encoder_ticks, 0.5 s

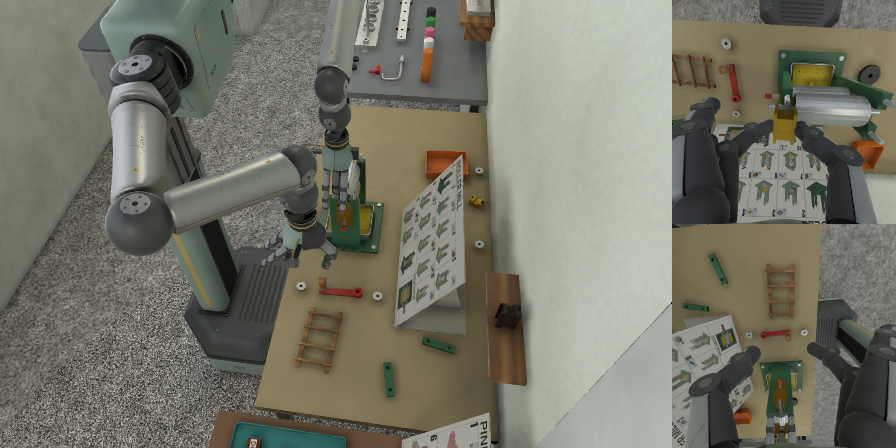R joints 93 75 -103 124 -82 -5 -41, 393 -369 322, 0 0 -100, -100 0 0, 54, tips 0 -37 145, 23 100 131, 0 35 146, -23 102 129. L joints 96 -4 -113 96 -66 3 98, 419 -84 279, 1 -1 -100, 4 100 -1, 19, tips 0 20 144, 23 -78 145, 0 -17 146, -23 -87 141. Torso joints 919. Base. Camera 595 -995 1277, -13 61 -78, 99 15 -5
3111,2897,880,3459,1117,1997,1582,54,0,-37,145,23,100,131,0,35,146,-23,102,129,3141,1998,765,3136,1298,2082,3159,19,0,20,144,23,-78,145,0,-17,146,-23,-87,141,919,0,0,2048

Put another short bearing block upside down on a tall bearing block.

3109,2896,881,3457,1117,1996,1582,54,0,-37,145,23,103,129,0,35,146,-23,102,130,3128,2006,758,3127,1310,2069,3156,4,0,5,138,23,-78,145,0,6,136,-23,-88,141,919,0,0,2048
